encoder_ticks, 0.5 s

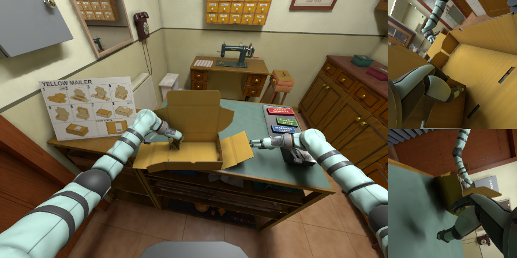R joints 30 52 -22 73 144 -77 -89, 524 -285 50, 43 40 -81, -10 91 40, 58, tips 12 4 104, 18 75 106, 4 75 105. L joints 50 19 -21 61 102 -94 -46, 555 72 28, 10 -13 -99, 8 99 -13, 0, tips 26 -31 102, 17 -35 103, 5 -28 99. Torso joints 294. Base. Head 0 40. Camera 118 -1 566, 71 0 -70, 0 -100 0
2390,2642,1798,2874,3682,1173,1032,58,12,4,104,18,75,106,4,75,105,2622,2263,1807,2744,3208,976,1522,0,26,-31,102,17,-35,103,5,-28,99,294,0,0,2048,2047,2503

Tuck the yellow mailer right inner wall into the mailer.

2402,2635,1794,2862,3680,1169,1035,58,12,4,105,18,75,106,4,75,105,2619,2263,1808,2746,3205,980,1516,0,7,-55,89,14,-18,92,5,-28,99,294,0,0,2048,2048,2502
